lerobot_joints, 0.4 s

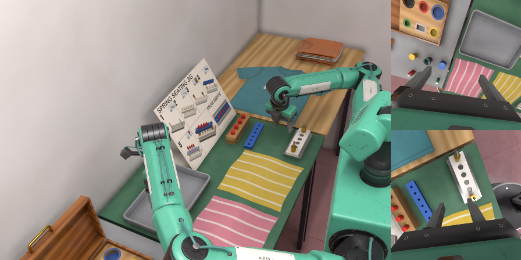R joints 104 89 -95 130 -90 110 -29, 366 -472 124, -11 -22 -97, -93 37 2, 52. L joints 111 25 -93 83 109 -98 59, 624 99 260, 0 0 -100, 0 -100 0, 110. Torso joints 478. Base. Camera 172 901 1200, 30 -73 -62, -94 -33 -6
{"right_j1.pos": 104.2, "right_j2.pos": 89.5, "right_j3.pos": -95.2, "right_j4.pos": 129.9, "right_j5.pos": -90.2, "right_j6.pos": 109.6, "right_j7.pos": -29.0, "right_grip.pos": 48, "left_j1.pos": 111.5, "left_j2.pos": 25.3, "left_j3.pos": -93.4, "left_j4.pos": 83.3, "left_j5.pos": 108.6, "left_j6.pos": -98.0, "left_j7.pos": 58.8, "left_grip.pos": 100, "t1.pos": 477.6, "forward.pos": 0.0, "left.pos": 0.0, "turn_left.pos": 0.0}

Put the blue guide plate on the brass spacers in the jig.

{"right_j1.pos": 113.1, "right_j2.pos": 86.3, "right_j3.pos": -113.9, "right_j4.pos": 114.4, "right_j5.pos": -92.6, "right_j6.pos": 91.8, "right_j7.pos": -51.4, "right_grip.pos": 48, "left_j1.pos": 111.7, "left_j2.pos": 25.3, "left_j3.pos": -93.8, "left_j4.pos": 83.4, "left_j5.pos": 108.8, "left_j6.pos": -97.7, "left_j7.pos": 58.7, "left_grip.pos": 100, "t1.pos": 478.1, "forward.pos": 0.0, "left.pos": 0.1, "turn_left.pos": 0.0}
